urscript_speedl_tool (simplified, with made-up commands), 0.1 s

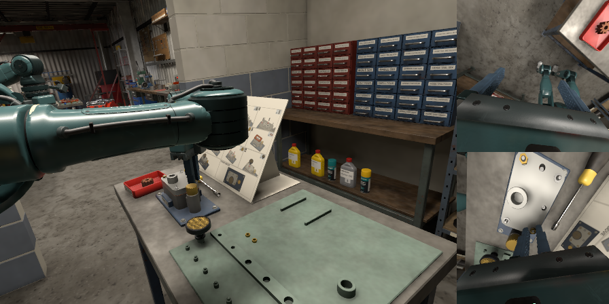R -128 297 672, 0 100 0, 37 0 93, 15. L -586 163 814, 0 100 0, 82 0 -58, 110. Base. Camera 376, -3 33 94, 99 10 0

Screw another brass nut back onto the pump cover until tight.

right: speedl(in_tool([0.000, 0.000, 0.000, 0.00, 0.00, 0.00]), a=5)
right: rq_move(197)
left: speedl(in_tool([0.000, 0.000, 0.000, 0.00, 0.00, 0.00]), a=5)
left: rq_move(0)
set_base([0.000, 0.000, 0.00])
